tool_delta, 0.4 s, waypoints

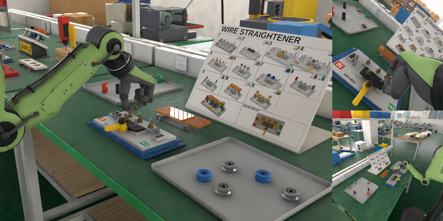R -75 342 904, 0 100 0, 67 0 74, 4, tips 18 33 106, 19 59 108, 7 45 63, -10 43 56. Base. Camera 423, 0 35 94, 100 -1 0

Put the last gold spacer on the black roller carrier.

R500501518500500501496t500507496i501491494m500500500r500500500 B500500500
